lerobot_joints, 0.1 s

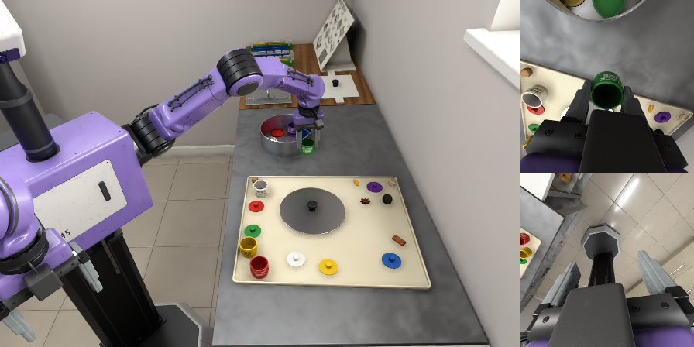R joints 148 39 64 106 97 115 -160, 401 -137 370, 0 0 -100, 0 -100 0, 94. L joints 134 31 -70 87 60 -67 59, 237 713 120, 0 0 -100, 69 73 0, 48. Torso joints 781. Base. Camera 840 -132 857, -54 54 -64, 74 67 -6
{"right_j1.pos": 148.3, "right_j2.pos": 39.2, "right_j3.pos": 64.5, "right_j4.pos": 106.1, "right_j5.pos": 97.0, "right_j6.pos": 114.8, "right_j7.pos": -159.9, "right_grip.pos": 100, "left_j1.pos": 134.0, "left_j2.pos": 31.1, "left_j3.pos": -70.4, "left_j4.pos": 86.6, "left_j5.pos": 60.2, "left_j6.pos": -67.3, "left_j7.pos": 59.4, "left_grip.pos": 51, "t1.pos": 781.2, "forward.pos": 0.0, "left.pos": 0.0, "turn_left.pos": 0.0}

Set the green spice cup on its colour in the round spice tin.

{"right_j1.pos": 148.3, "right_j2.pos": 39.1, "right_j3.pos": 64.5, "right_j4.pos": 106.1, "right_j5.pos": 97.0, "right_j6.pos": 114.8, "right_j7.pos": -159.9, "right_grip.pos": 100, "left_j1.pos": 135.3, "left_j2.pos": 39.4, "left_j3.pos": -76.2, "left_j4.pos": 80.2, "left_j5.pos": 61.0, "left_j6.pos": -70.2, "left_j7.pos": 65.2, "left_grip.pos": 40, "t1.pos": 781.2, "forward.pos": 0.0, "left.pos": 0.0, "turn_left.pos": 0.0}
